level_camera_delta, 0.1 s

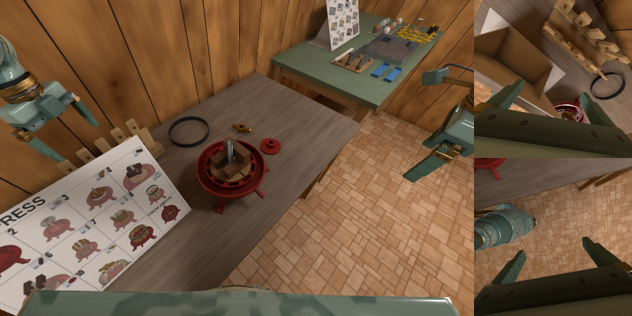R 376 307 234, -1 100 1, 72 0 69, 110. L -396 344 322, 15 99 -3, 23 0 97, 110. Base. Camera 630, 0 80 61, 100 0 0

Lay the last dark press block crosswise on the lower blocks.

L454525493500457497500 B500500500
